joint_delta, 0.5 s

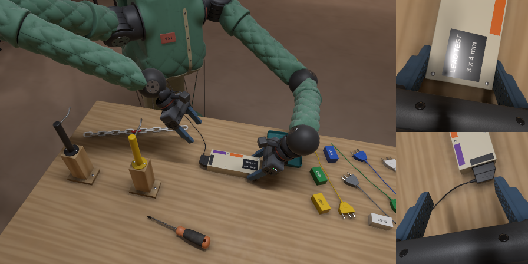R joints -35 132 31 134 -100 25 40, 643 -171 118, 44 44 -79, 71 -71 0, 78. L joints 66 21 -57 83 -83 100 -71, 807 -34 20, -37 -43 -82, -75 66 0, 72. Torso joints 493. Camera 1191 -438 783, -60 31 -74, 47 88 -1

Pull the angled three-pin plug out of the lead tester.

R488502499491491495501500 L498518488537520504491490
